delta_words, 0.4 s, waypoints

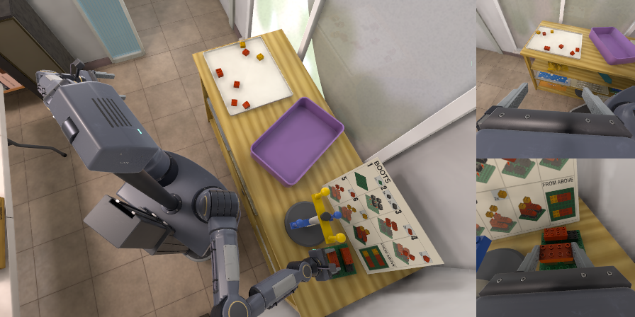R 422 1079 -35, 82 56 16, 19 0 -98, 62. L -476 839 626, 67 62 41, 52 0 -85, 110. Base. Camera 1156, 2 94 35, 100 -2 0

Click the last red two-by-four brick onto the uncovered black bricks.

R right 9 down 22 away 2 tipaway 0 close 10 L right 0 tipaway 0 B500500500
